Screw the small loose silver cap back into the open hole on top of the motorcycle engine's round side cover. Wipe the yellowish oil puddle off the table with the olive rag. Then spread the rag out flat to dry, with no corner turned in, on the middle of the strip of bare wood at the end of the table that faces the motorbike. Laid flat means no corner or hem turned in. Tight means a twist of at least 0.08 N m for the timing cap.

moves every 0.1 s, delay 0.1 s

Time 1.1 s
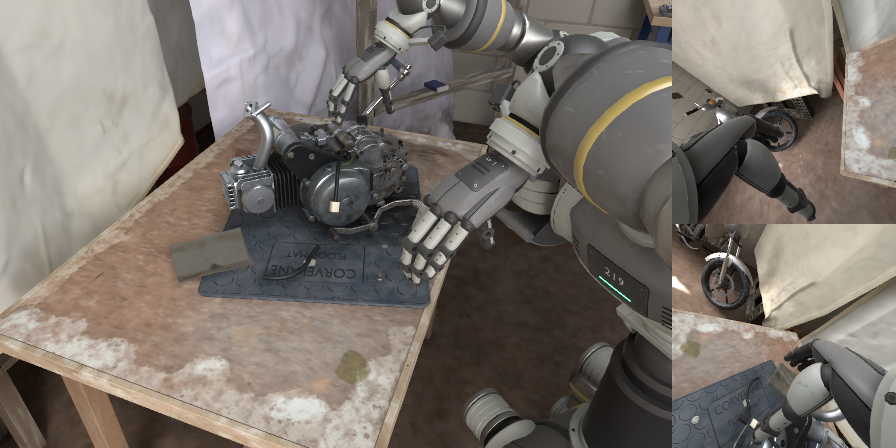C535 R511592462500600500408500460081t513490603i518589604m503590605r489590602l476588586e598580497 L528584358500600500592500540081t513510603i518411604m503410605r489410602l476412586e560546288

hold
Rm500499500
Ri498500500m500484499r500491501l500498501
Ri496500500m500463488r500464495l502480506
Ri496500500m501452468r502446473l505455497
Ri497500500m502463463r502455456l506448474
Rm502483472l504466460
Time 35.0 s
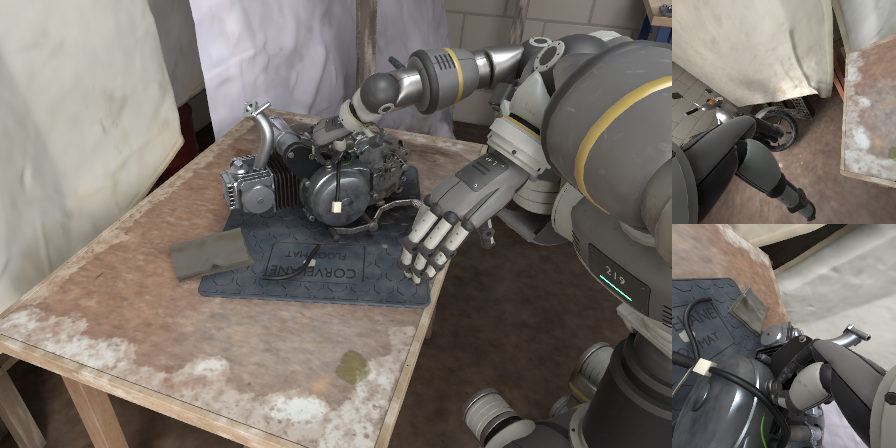C535 R494634496500593536400500499002t511528604i514548604m506538553r492536547l482535543e594584499 L528584358500600500592500540081t513510603i518411604m503410605r489410602l476412586e560546288

R500500500500497500500t501500500i500501500
R500500500499495500500t501500500i500501500
R501501500499484500500t501499500i500502500
R502501500500472500500
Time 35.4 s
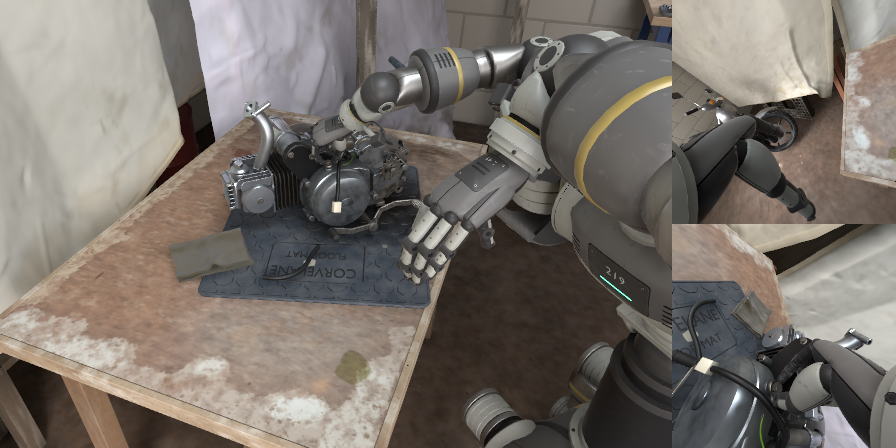C535 R494634496497593535400500491005t511526604i514550604m506538553r492536547l482535543e596583499 L528584358500600500592500540081t513510603i518411604m503410605r489410602l476412586e560546288

R502500501500468500500i500501500
R502500503500468500500e506513500
R501500503500467500500i500499500e502534503
R501501501500463500500i500498500
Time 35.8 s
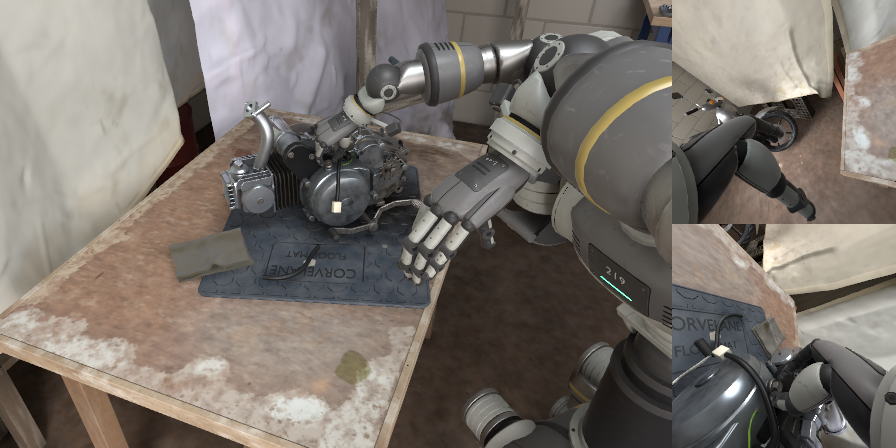C535 R495634496482593530415501447007t512526604i514552604m506538553r492536547l482535543e599588498 L528584358500600500592500540081t513510603i518411604m503410605r489410602l476412586e560546288

R501501501500459500500e487532504
R501500500500470501500i500497500
R500499500500487501500t499500500
hold
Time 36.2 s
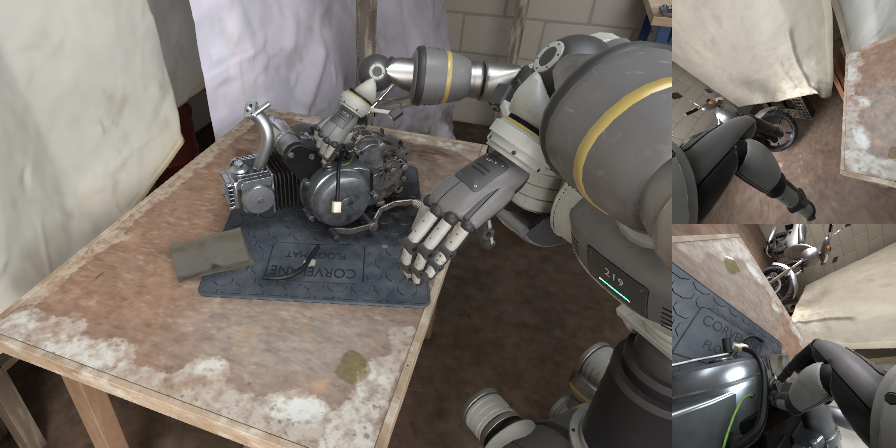C535 R495634496469593518448500415006t513526604i513551604m506538553r492536547l482535543e595597499 L528584358500600500592500540081t513510603i518411604m503410605r489410602l476412586e560546288

Rt498500500
Rt499500500i499502500m500499505r500499504l500499503
Rt500503500i500503501m500499510r500498508l501498507
R500501501t500504500
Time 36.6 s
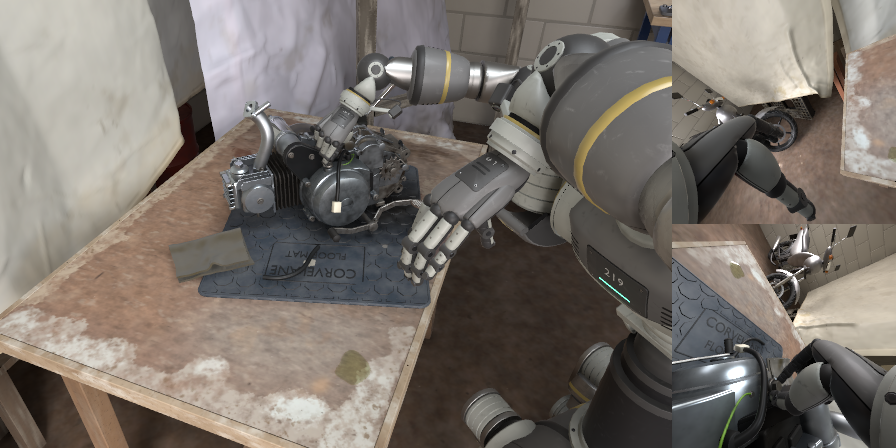C535 R495634496469593518450500413005t512526604i513550604m506537553r492535548l482535543e594597500 L528584358500600500592500540081t513510603i518411604m503410605r489410602l476412586e560546288

Ri500502501
Rt501505499i501495499m499500501
Rt501505498i501493498m500500498r500501499l500500499
Rt501507498i501492498m500500497r500500498l500500498
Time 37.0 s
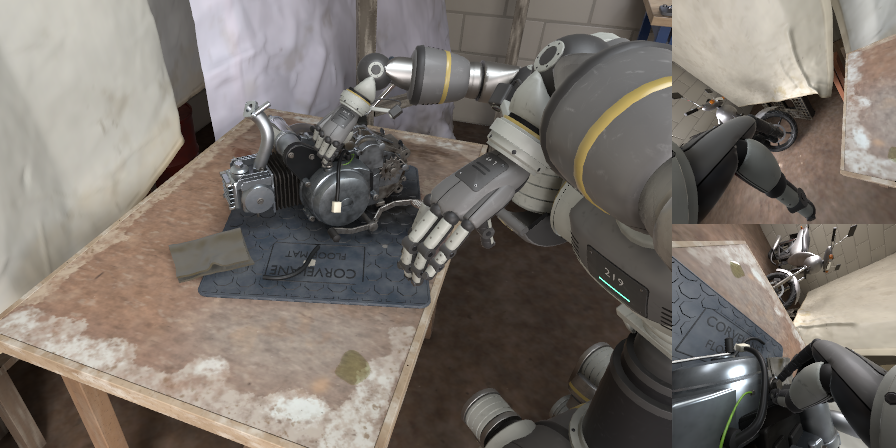C535 R495634496469593518450500414003t513529604i513552605m505537562r492534555l482533550e594597500 L528584358500600500592500540081t513510603i518411604m503410605r489410602l476412586e560546288

R499501499500512499500t501508498i501493498r500500497
R499501498500530499500t501509498i501492498m500500497l500500498
R499501498500538500500t501510497r500500498l500500498e513471496
R498501498500536500500t502512496i501490497m500500497r500500498
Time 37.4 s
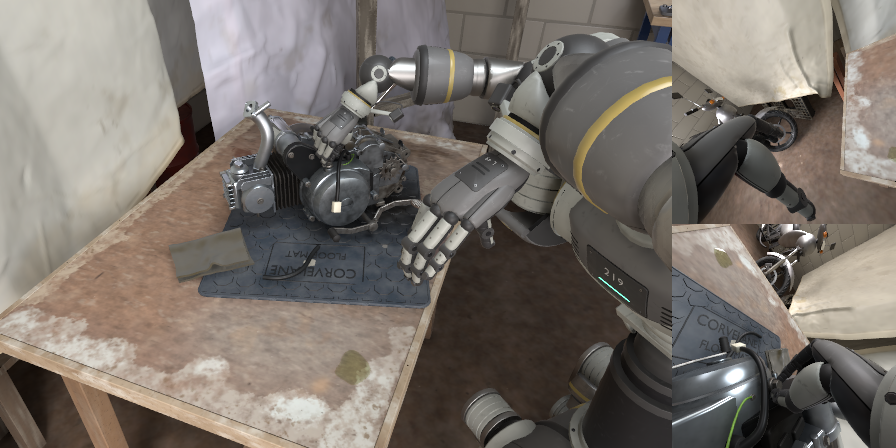C535 R495634496474594524433501426002t512529604i514550605m506537559r492534553l482533548e597593499 L528584358500600500592500540081t513510603i518411604m503410605r489410602l476412586e560546288

R498501498500533500500t503514495i501489496l500501498e500478498
R498501498500534500500t504515495i502488496m500500498r500501498e496502501
R497501499500537500500t504516494i502487495e489513504
R497501499501533501500t505517494i503486495
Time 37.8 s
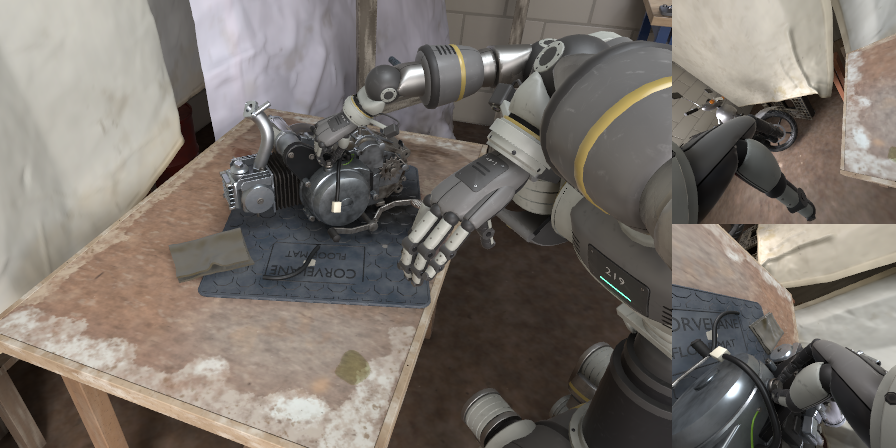C535 R495634496493594534403501477001t511529604i513549605m506537556r492534550l482534545e596587499 L528584358500600500592500540081t513510603i518411604m503410605r489410602l476412586e560546288

R498500499501518501500t505519493i502486494m500500499r499501499l500500499
Rt505520492i502485494
Rt505521491i502484493m500501499r500501499l500501499
Rt506523490i503484493m500501499r500501499l500501499
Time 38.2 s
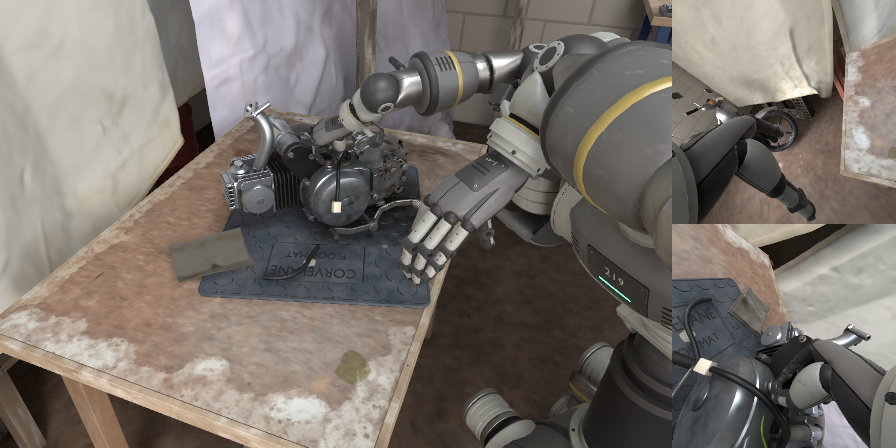C535 R495634496500593536400500500001t511529604i513548605m506537555r491535549l482534544e594587499 L528584358500600500592500540081t513510603i518411604m503410605r489410602l476412586e560546288

Rt504514495i502490496m500500499r500500499
Rt500502500i500498500m500499500r500499500l500499500
R499501499500499500500t500499500i500501500m500499501
R499501499500498500500t500499500r500500501
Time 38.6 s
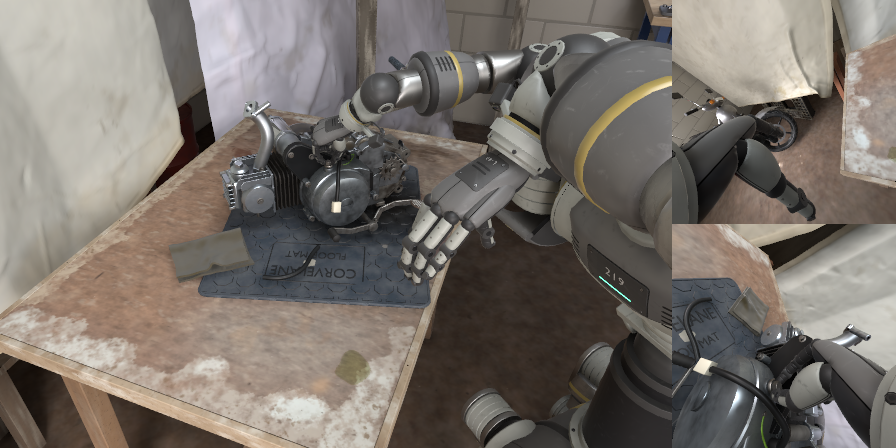C535 R494634496500593536400500499003t511528605i513549605m506537554r492535548l482534544e594587499 L528584358500600500592500540081t513510603i518411604m503410605r489410602l476412586e560546288

R500501500500497500500i500501500
R500501500500497500500t501500500i500502500
R501501500500492499500t501497500i499504500e504502499
R502501500500479499500i499505500
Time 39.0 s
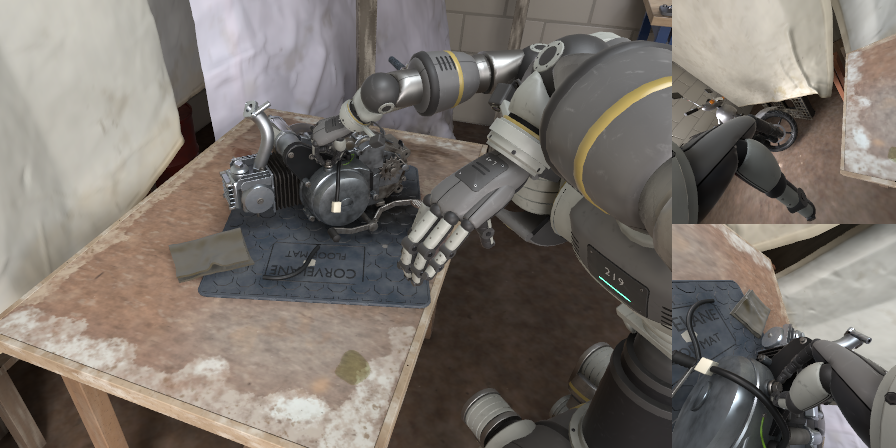C535 R494634496498593536400500494005t510526605i513550605m506537555r492535549l481534544e595587499 L528584358500600500592500540081t513510603i518411604m503410605r489410602l476412586e560546288

R502501501499469500500
R502500502500466500500t501497499i500501500
R502500503500466500500i500498500e504515501
R501500503500464500500t499497500e498536503
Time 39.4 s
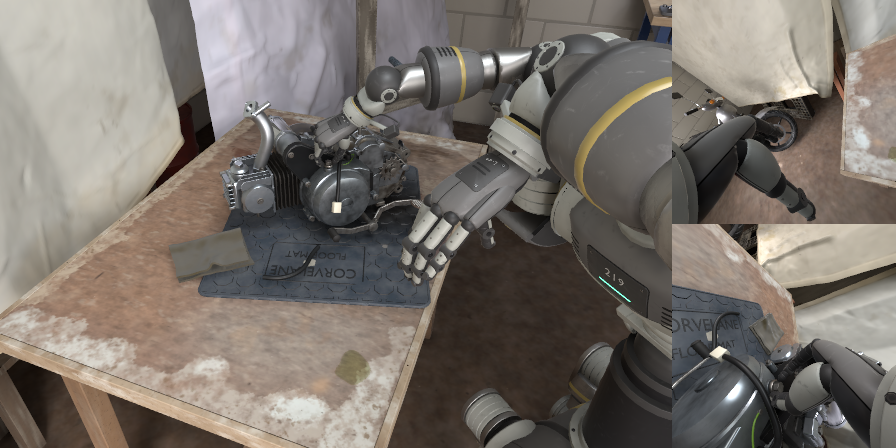C535 R495634496484593532412501452008t512525604i513554605m506537555r492535549l481534544e599588498 L528584358500600500592500540081t513510603i518411604m503410605r489410602l476412586e560546288

R501500502499461501500t499496500i500499500m500500502r500500502l500500501
R500500501499463501500t500497501i500501500m500499503l500500502
R500499500500478500500t500500501
Rm500500502r500500501
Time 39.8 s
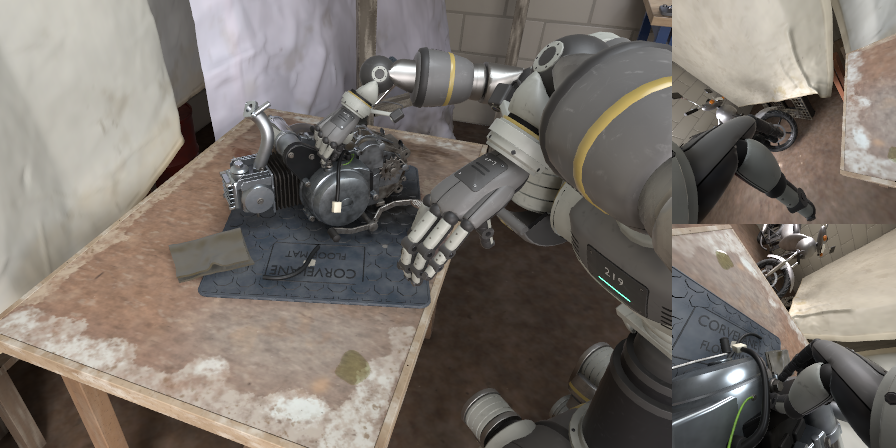C535 R495634496470594519445500416010t514523604i513553605m506536557r492535551l481534545e595598499 L528584358500600500592500540081t513510603i518411604m503410605r489410602l476412586e560546288

Rt497500500l501500501
Rr500499501
Rt498502500i500499500m499501504r500499504l501499504
Rt499504500i500497500r500499504
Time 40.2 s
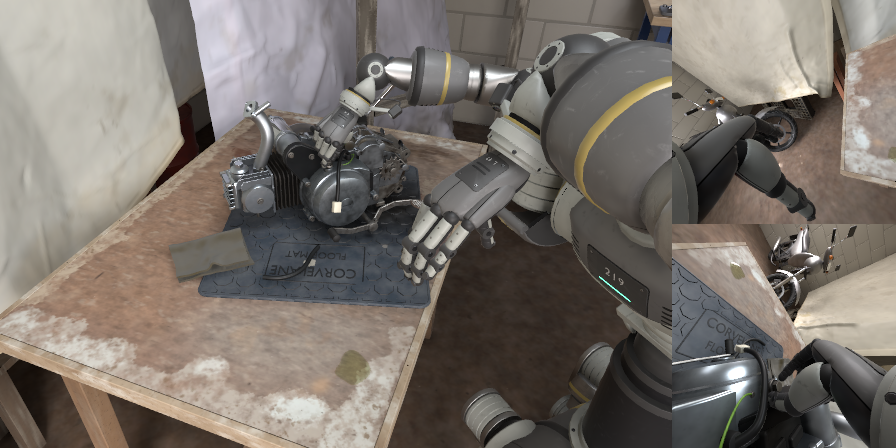C535 R495634496469594518450500413009t514524604i513555605m506536559r492535552l482534547e594599500 L528584358500600500592500540081t513510603i518411604m503410605r489410602l476412586e560546288

hold
Rt499504500i500496500
R500501500t499499500i500496500
Rt500499500
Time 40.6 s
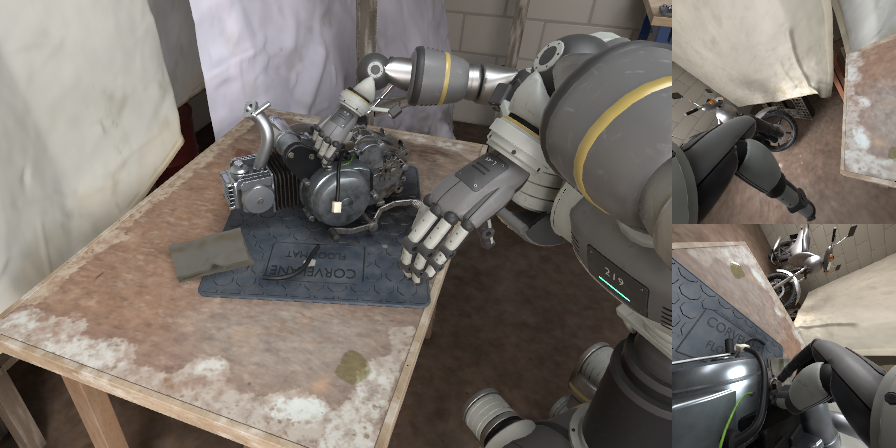C535 R495634496469594518450500413005t513527604i513552605m505537562r492534555l482533550e594598500 L528584358500600500592500540081t513510603i518411604m503410605r489410602l476412586e560546288

Rt500505499i500497499
Rt501509498i501494498m500500498r500500498l500500499
R500501500500505500500t501510498m500500497l500500498
R499501500500522500500i501494498r500500497e512491498
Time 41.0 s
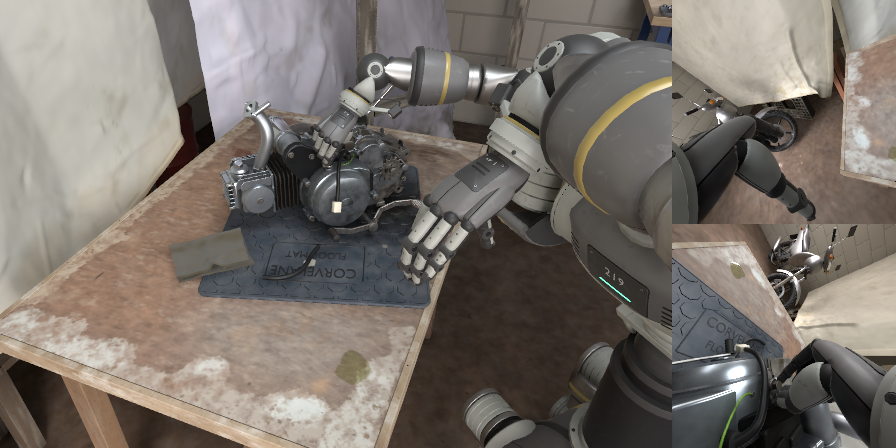C535 R495634496469594518450500413003t513528604i513550605m505537562r492534555l482533550e594598500 L528584358500600500592500540081t513510603i518411604m503410605r489410602l476412586e560546288

R498501499501537500500i501492498m500500498l500500498
R499501498501540500500t502510497i502491497m500500498r500500498l500501498e511472496
R498501498500537500500t502511497i502490497r500501498e503478497
R498501498499536500500t503513496i502488496m500500498e497489500
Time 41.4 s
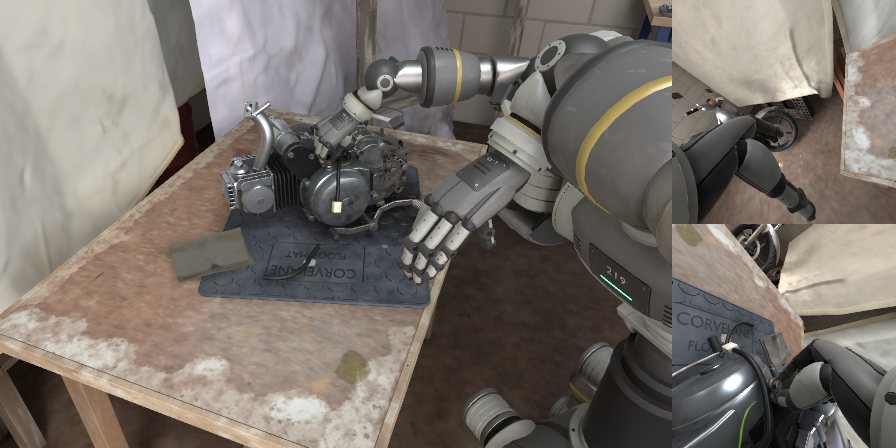C535 R495634496481593530418501443002t512529604i513550605m505537559r492534552l482533547e598590499 L528584358500600500592500540081t513510603i518411604m503410605r489410602l476412586e560546288

R498501498500536501500t504515495m500500498r500501498l500500499e491497503
R498501499500534501500t505516494i502487495
R498501499500522500500t505517494i502486495m500500498l500500499
Rt505518493i502485494r500500499l500501499
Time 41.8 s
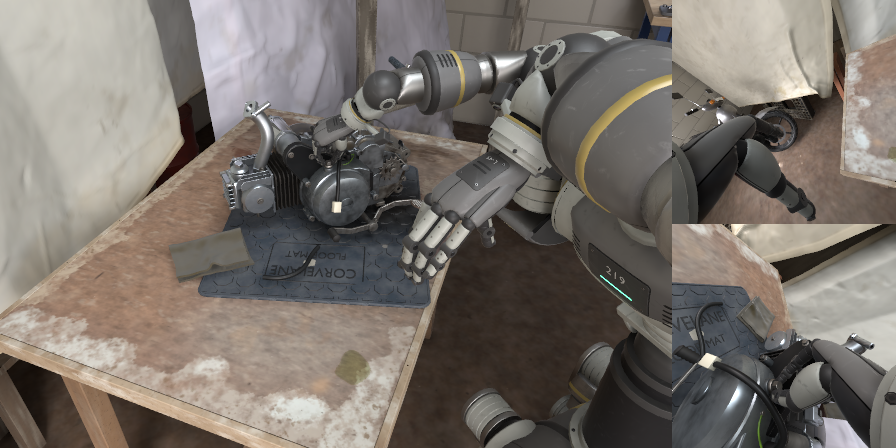C535 R494634496499593536400500497002t511529604i514549605m505537557r492535550l482534546e594587500 L528584358500600500592500540081t513510603i518411604m503410605r489410602l476412586e560546288

Rt506520493l500501499
Rt507521492i503484493m501500499r500501498l501501499
R500500499500500500500t505516494i502487495m500500499r500501499l500500499
Rt502505499i501496499r500500501l500499500
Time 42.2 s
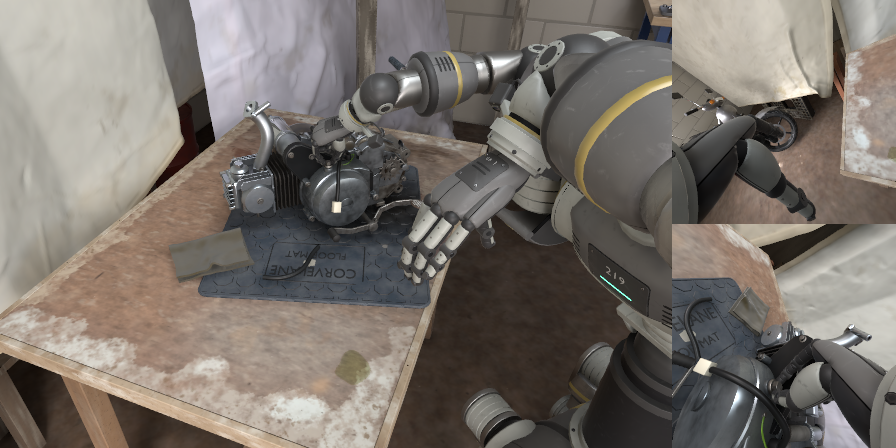C535 R494634496500593536400500499002t510529604i513548605m505537555r492535549l482535545e594587500 L528584358500600500592500540081t513510603i518411604m503410605r489410602l476412586e560546288

R499500499500499500500t500499500i500501500m500500501r500499501l500500501
R500500499500498500500m500500501l500500501
R500501500499498500500t500499500i500501500
R500501500499498500500i500501500
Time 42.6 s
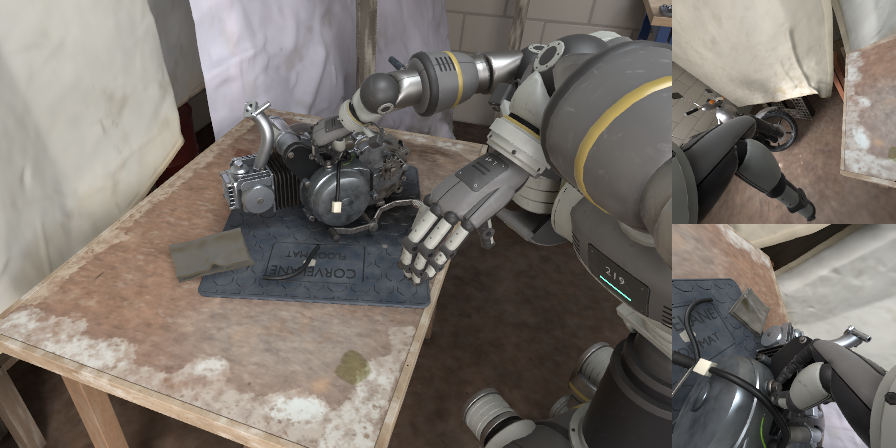C535 R494634496499593536400500498005t510526605i513550605m505537555r492535550l482534545e594587499 L528584358500600500592500540081t513510603i518411604m503410605r489410602l476412586e560546288

R500500500500495500500t501498500i500503500
R501501500500483499500t501496500i499505500
R502501500500471499500t501496499
R503500501500466500500i500502500
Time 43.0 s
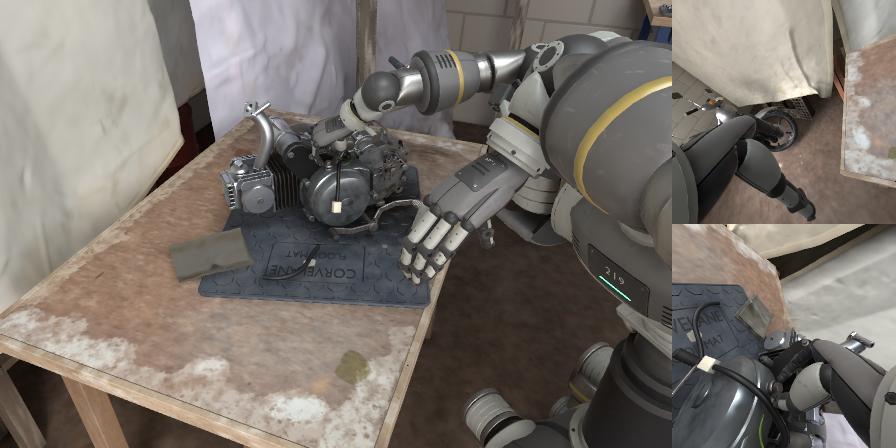C535 R494634496496593535401501485007t510525605i513552605m505537556r492535550l481534545e596586499 L528584358500600500592500540081t513510603i518411604m503410605r489410602l476412586e560546288

R502500503500466501500e506512499
R501500504500465501500t499496500i500499500e501535502
R501500502499462500500t500496501i499500500m500499503r500500502l501499502e492540504
R501500501500461500500t501498501l501499503
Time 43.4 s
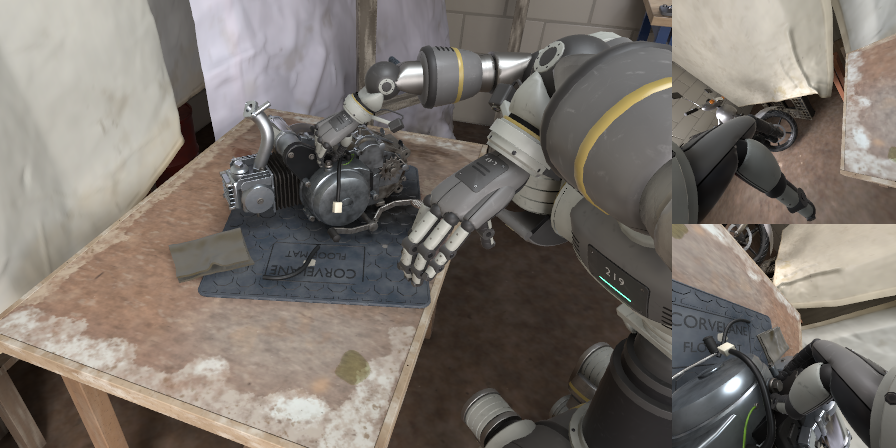C535 R495634496478593529421501439011t511522604i513554605m505537556r492535550l481534545e599592499 L528584358500600500592500540081t513510603i518411604m503410605r489410602l476412586e560546288

R501499501500473501500t501501501i500501500m500499503
Rt498501500m500500503r500500502l500499502
Rm500500502l500500501
Rt497500500r500500502l500500501
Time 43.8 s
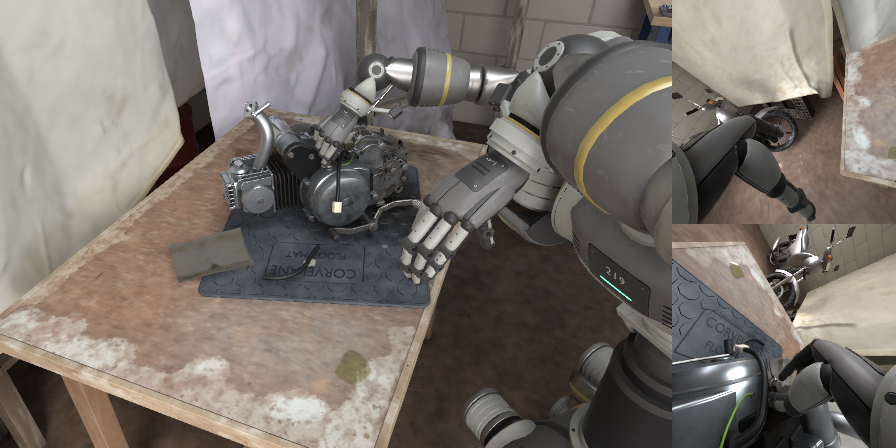C535 R495634496469593517450499413010t515523604i513555605m505536559r492535552l482533548e594599500 L528584358500600500592500540081t513510603i518411604m503410605r489410602l476412586e560546288

Ri500499500m500501503r500499503l500500502
Rt498504500i500496500
R499501500
Rt499504500i500495500
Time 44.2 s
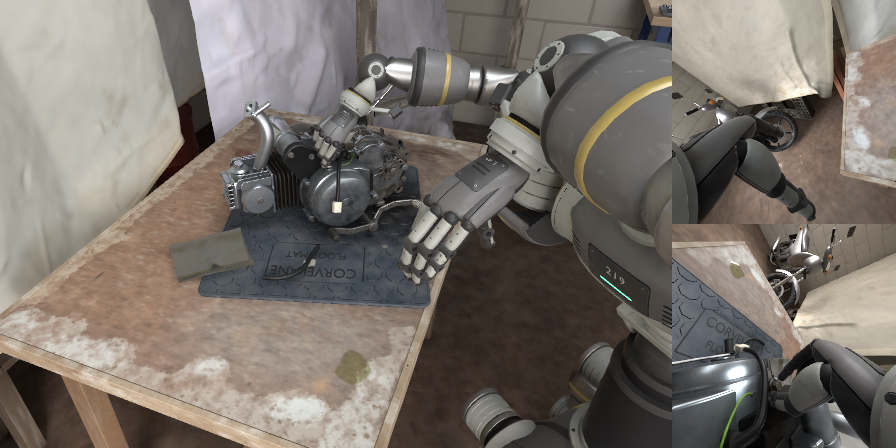C535 R495634496469593518450500414008t514525604i513555605m505537562r492534555l482533550e594599500 L528584358500600500592500540081t513510603i518411604m503410605r489410602l476412586e560546288

Rt499499500i500495500
Ri500495500
Rt500507498i501494498m500500499l500500499
Rt500509498i501494498m500500498r500500498l500500498
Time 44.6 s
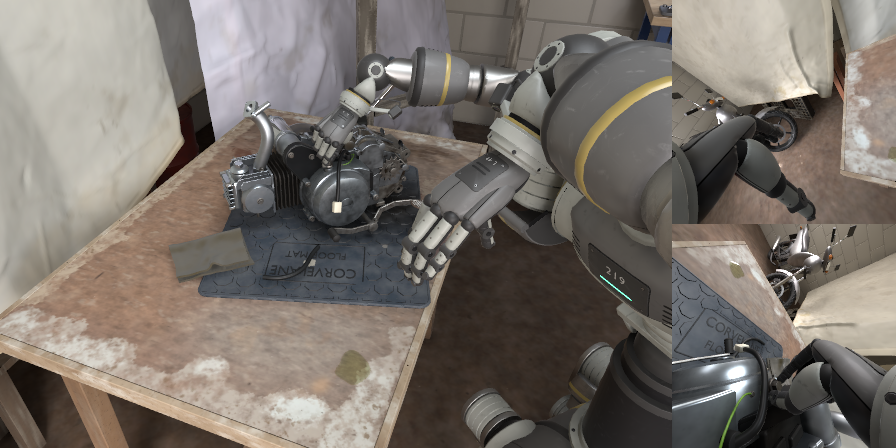C535 R495634496469593518450500413005t513525604i513550606m505537563r492534556l482533550e594599500 L528584358500600500592500540081t513510603i518411604m503410605r489410602l476412586e560546288

R500501501500502499500t500511498i501494498m500500497
R500501500500516499500i501493498r500500497l501500498
R499501499501532500500t501510497i502491497m500500497l501500498e516482496
R499501498501539500500t502511496i502490496r500500498
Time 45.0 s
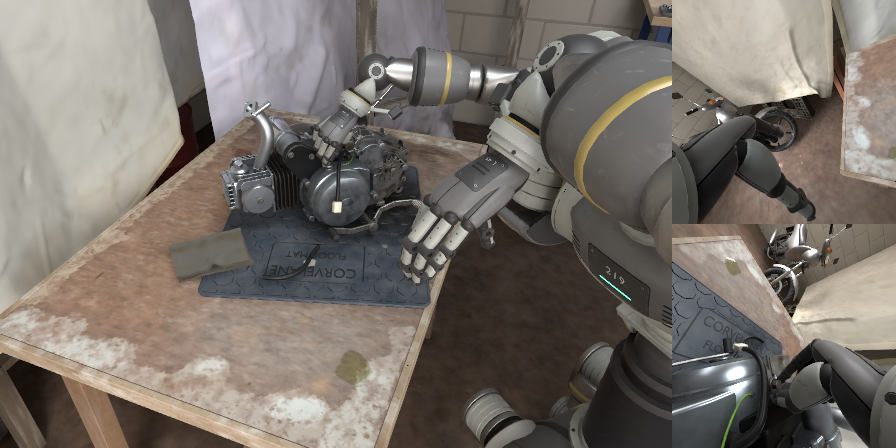C535 R495634496472594521442500419003t512528605i513550605m505537560r492534554l482533548e595597499 L528584358500600500592500540081t513510603i518411604m503410605r489410602l476412586e560546288

R498501498500538500500t502513496i502488496m500500497r500501498l500501498e506473497
R498501498500536500500t503514496i502487496e499486499
R498501498500536500500t503516495i502487496m500500498r500501498e493496502
R498502499500538500500t504517494i502486494l500500499
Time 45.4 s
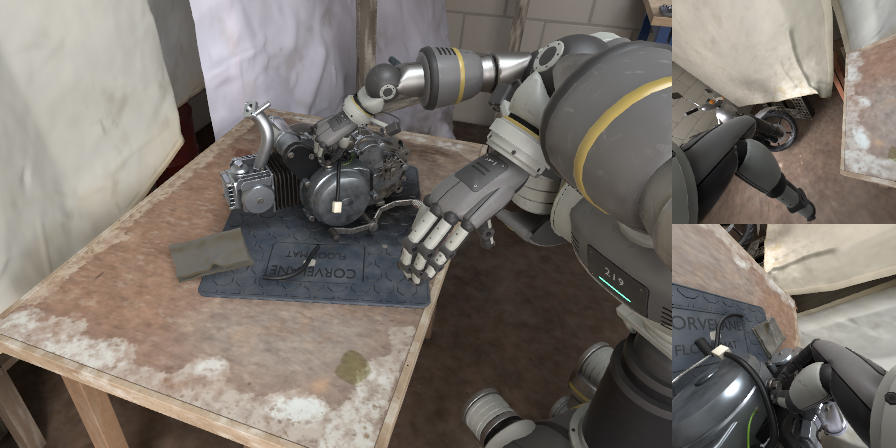C535 R495634496488593533407501462002t512528604i514549605m505537557r492534551l482534546e598588498 L528584358500600500592500540081t513510603i518411604m503410605r489410602l476412586e560546288

R498501500500537501500t504519493i502486494m500500499e481501505
R498501500500523501500t505520492i503484493m500500499r499501498l500501499
R499501500500509501500t505521492i503483493m500500499l500501499
Rt507522491i503482492m500501499l500501499
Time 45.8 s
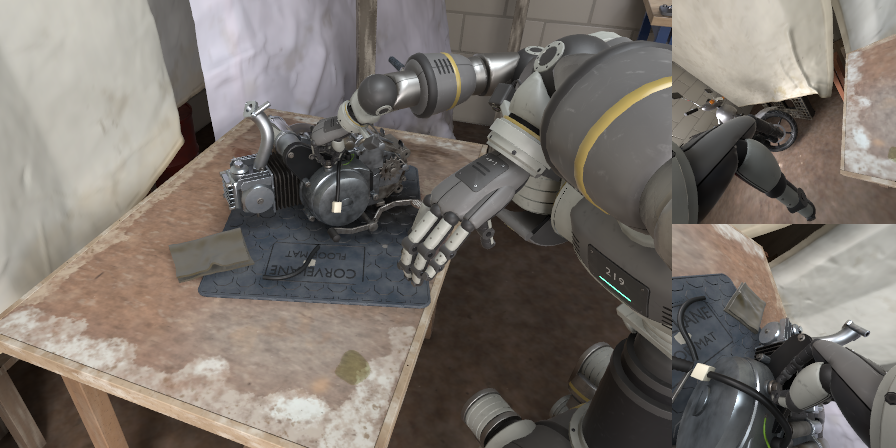C535 R494634496503593536400500508001t511528604i514548605m505537555r492535550l482534545e592588500 L528584358500600500592500540081t513510603i518411604m503410605r489410602l476412586e560546288

Rt506523491i500481491l500500499
Rt505518493i499484493
R499502500500499499500t502507498i502494498m500499500
Rt500500499i504500500m500499501l500500501
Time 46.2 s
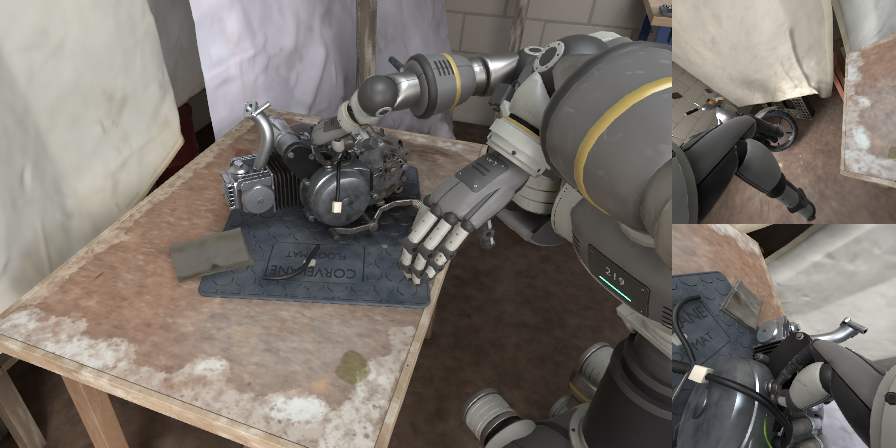C535 R494634496503593536401499510001t511528605i514547605m505537554r491535548l482535544e592588500 L528584358500600500592500540081t513510603i518411604m503410605r489410602l476412586e560546288

R500502500500499499500t500500499i503501500
R500502499500498499500t500500499i502502500
R500502499499497499500
R500502500499494499500t501498500i501504500r500500501
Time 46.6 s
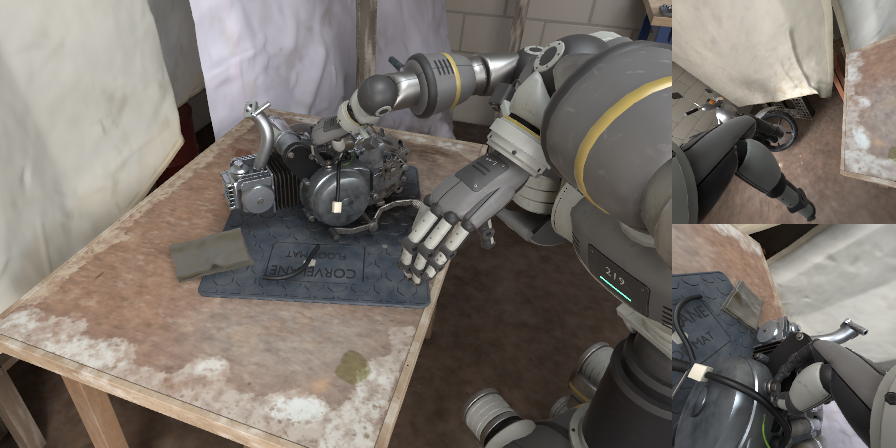C535 R494634496503593536400500508004t511526604i517548605m505536554r491536548l481535545e592588500 L528584358500600500592500540081t513510603i518411604m503410605r489410602l476412586e560546288

R501501500500483500500t501496501i499507501m500500502r500499502l500500501
R503501500500470499500t502496501i497507501m500500505r500499504
R503501501500464499500i496504500m500500506r500500503l501498503
R502500502500465501500t501497500m500500505r500500503e510501497
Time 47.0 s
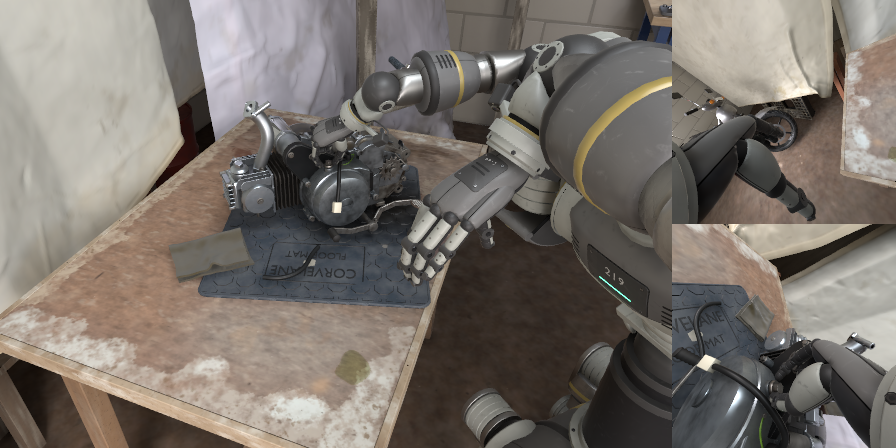C535 R495634496493593535403501475009t513524605i516555606m505536557r491535551l481535546e597585498 L528584358500600500592500540081t513510603i518411604m503410605r489410602l476412586e560546288

R502500503499466501500i498500500m500500503l501499502
R501500503499464500500t498497500m500500502r500500502l500500501e498525503
R501501503500460500500l500500501
R501501502500461500500t497497501i499499500l500500501
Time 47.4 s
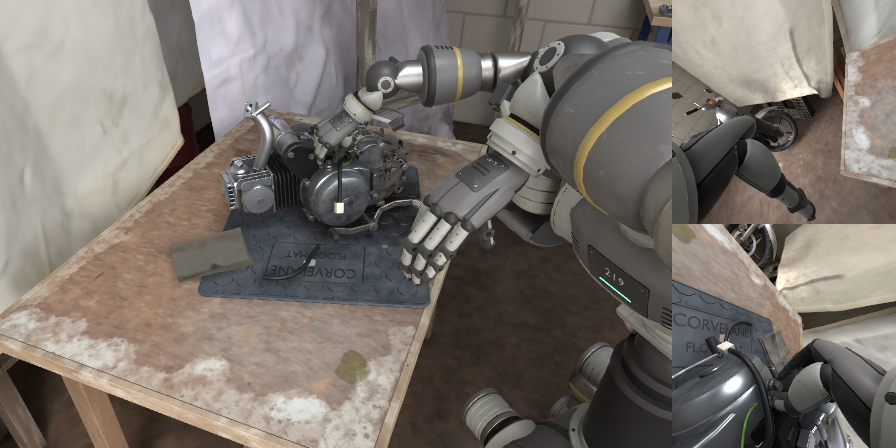C535 R495634496475593526429501429011t514523604i513556606m505536562r491535554l482533548e597594499 L528584358500600500592500540081t513510603i518411604m503410605r489410602l476412586e560546288

R500499500500475500500t499500500r500500501l500500501
R499499500500491500500t497500500
Rr500499501l501500501
R500501501500500500500t496499500
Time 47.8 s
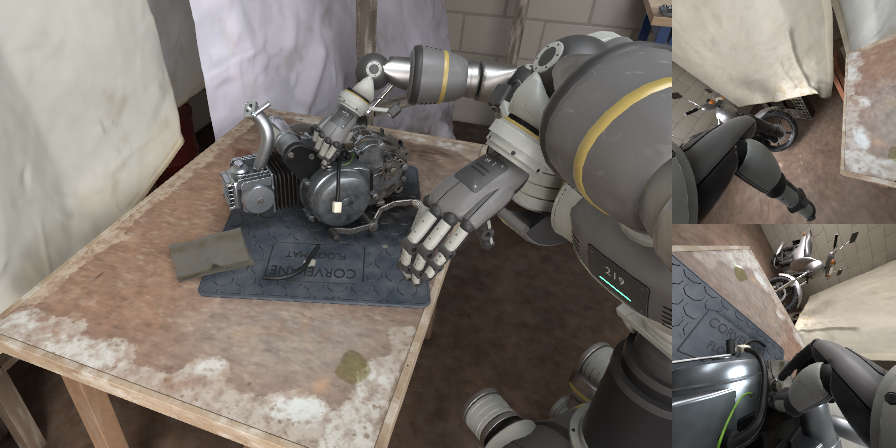C535 R495634496469593517453500412010t515523604i513556606m505536562r491535555l482533549e593597500 L528584358500600500592500540081t513510603i518411604m503410605r489410602l476412586e560546288

R500501501
Rt496498500
Rt497500500i500497499
Rt498503500i500494500
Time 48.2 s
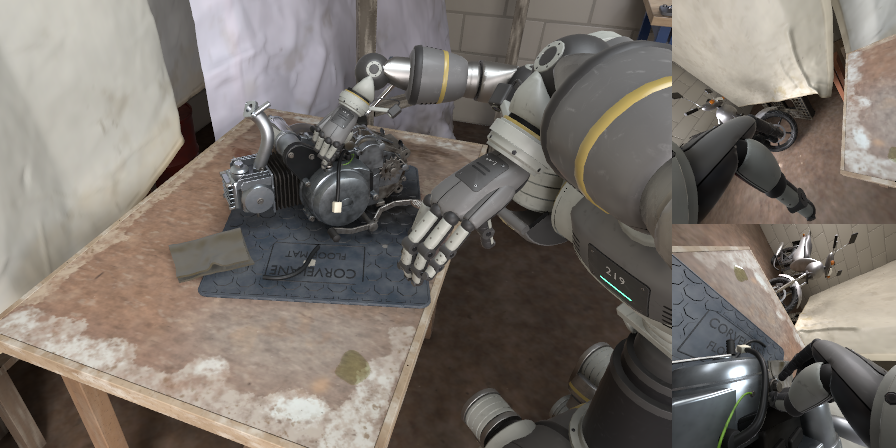C535 R495634496469593516453500412009t514524604i513555606m505536562r491534555l482533550e593597500 L528584358500600500592500540081t513510603i518411604m503410605r489410602l476412586e560546288

hold
Rt499503500i501495500
hold
Rt500506498i502491497m500500499r500500499l500500499
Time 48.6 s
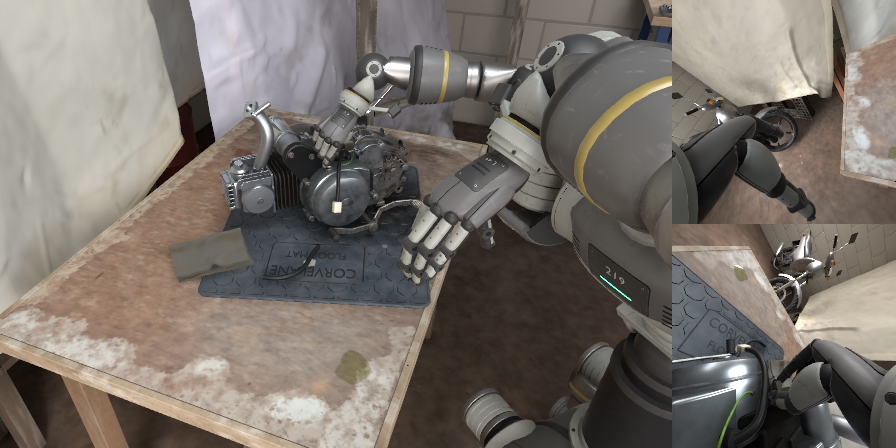C535 R495634496468593517453500412005t513526604i513551606m505536562r491534555l482533550e593597500 L528584358500600500592500540081t513510603i518411604m503410605r489410602l476412586e560546288

R500500500500503500500i501492497m500500498r500500497l500500498
R499501500500518500500t500508498i501491497m500500497
R499501499500534500500l500500498e516480495
R499501499501539500500t500508498i501491497m500500497r500500498l501500498
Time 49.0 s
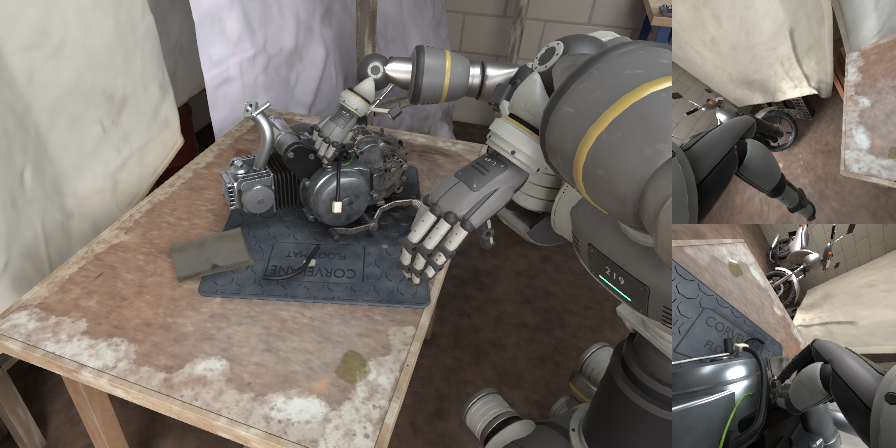C535 R495634496472593522438500422002t513528604i513549605m505536560r491534553l482533548e597592499 L528584358500600500592500540081t513510603i518411604m503410605r489410602l476412586e560546288

R498501499500536500500t501509497i502489496r500500498e506469496
R499501499500533500500t502510497i502489496m500500497r500500498l500500498e500479498
R499501499500534500500t502512496i502488496r500501498e494491501
R498501499500536500500t502513496i502487495m500500498l500501499
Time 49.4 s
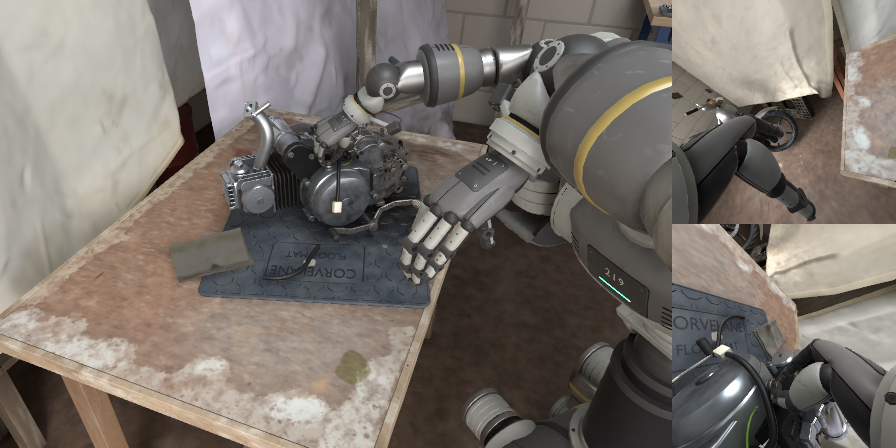C535 R495634496488593534406501465002t512528604i513548605m505536557r491534551l482533546e597583498 L528584358500600500592500540081t513510603i518411604m503410605r489410602l476412586e560546288

R498501499500534500500t503514495i503486494m500501498l500501499e484502504
R498500499500521501500t504516495i503485494r500501498
R499500499500508501500t504517494i503484493l500501499
Rt505519493i502484493m500501499l500501499
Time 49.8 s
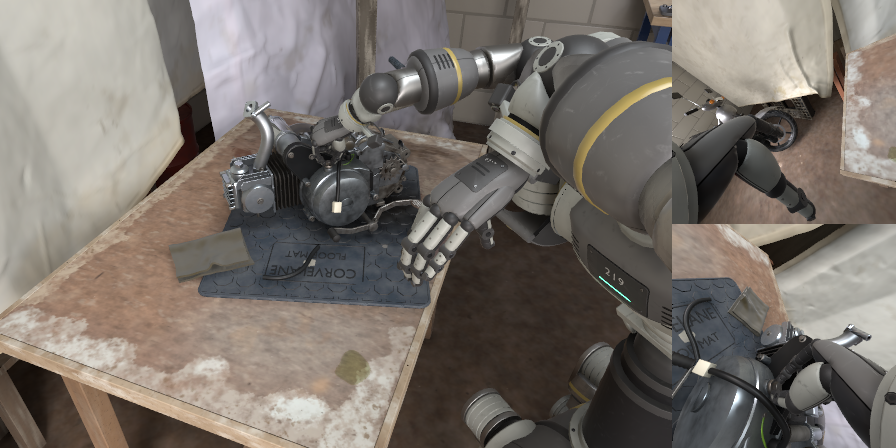C535 R494634496501593536400500503002t512528604i515547605m505537554r491535549l482534545e593584499 L528584358500600500592500540081t513510603i518411604m503410605r489410602l476412586e560546288

R500501499500500499500
Rt503514495i499486494r500501499l500500499
Rt501505499i496495498r500500499l500499500
R500503498499498499500t501499500i497501500m500499501r500500501
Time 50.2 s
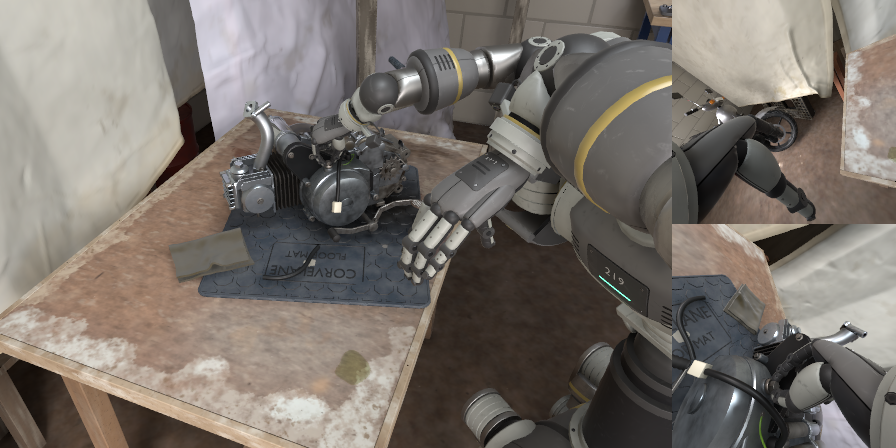C535 R494634496501593536400499504001t511528604i518547605m505538553r492536548l481535544e593584499 L528584358500600500592500540081t513510603i518411604m503410605r489410602l476412586e560546288

R500502499i500501500r500499501l500500501
R500502500500498499500t501500499i500502500
R500502499500497499500t502500500i500502500
R501502499500494499500t502498500i500505501
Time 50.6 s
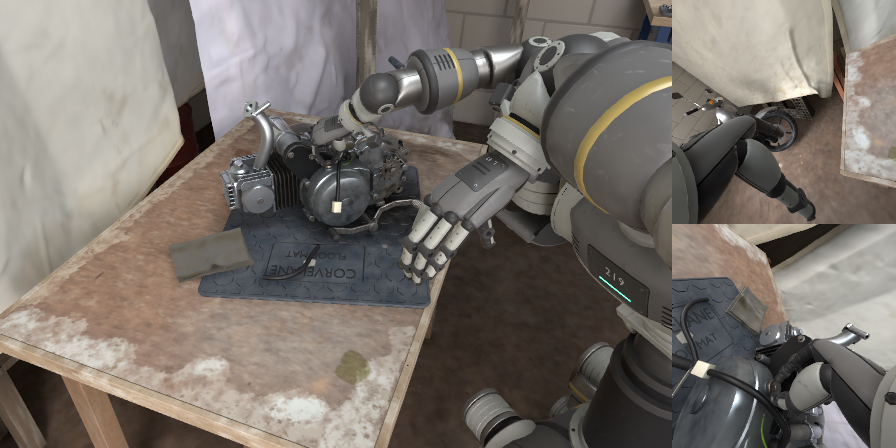C535 R494634496500593536400500501004t511526604i516548604m505537554r492535549l481534544e593583499 L528584358500600500592500540081t513510603i518411604m503410605r489410602l476412586e560546288

R502502500500483499500t502497500i501506501
R502501501500472499500t501496500i500506501
R502500502500467500500t501496500i500503500
R502500502500466501500i500500499e508506499
